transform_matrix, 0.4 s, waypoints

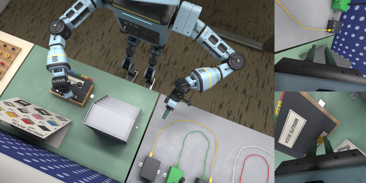R 600 -237 100, 1 -1 -100, 63 78 0, 24. L 495 347 165, 73 -8 -68, 68 -8 73, 30. Base. Camera 793 277 1324, -30 -11 -95, -41 91 2
right matrix: -0.775 0.631 0.010 0.600 0.631 0.775 -0.005 -0.237 -0.011 0.002 -1.000 0.100; gripper: 0.024
left matrix: 0.114 0.676 0.728 0.495 0.994 -0.079 -0.082 0.347 0.002 0.733 -0.681 0.165; gripper: 0.030
base: 0.000 0.000 0.000

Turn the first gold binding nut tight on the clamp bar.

right matrix: 0.011 1.000 0.009 0.601 1.000 -0.011 -0.004 -0.236 -0.004 0.009 -1.000 0.100; gripper: 0.000
left matrix: 0.114 0.676 0.728 0.495 0.994 -0.079 -0.082 0.346 0.002 0.733 -0.681 0.165
